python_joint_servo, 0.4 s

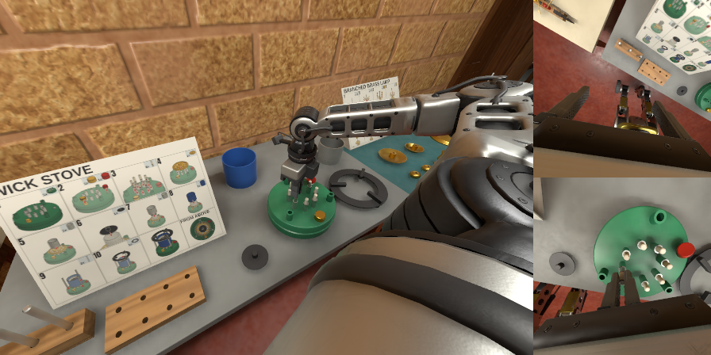R joints 98 91 -113 117 -97 76 18, 323 -414 130, 0 0 -100, 15 -99 0, 9. L joints 137 44 -106 95 125 -105 52, 393 209 456, 0 0 -100, 0 -100 0, 110. Torso joints 441. Base. Head -46 41. Camera 99 -60 542, 52 -54 -66, -72 -70 0
right.servo_j([1.705, 1.588, -1.972, 2.035, -1.697, 1.332, 0.310])
right.gripper.move(0.009)
left.servo_j([2.398, 0.761, -1.842, 1.662, 2.181, -1.832, 0.901])
left.gripper.move(0.110)
torso.move(0.441)
base.move(0.000, 0.000, 0.000)
head.move(-0.800, 0.719)

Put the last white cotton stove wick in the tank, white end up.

right.servo_j([1.697, 1.584, -1.978, 2.034, -1.701, 1.322, 0.314])
right.gripper.move(0.000)
head.move(-0.799, 0.719)
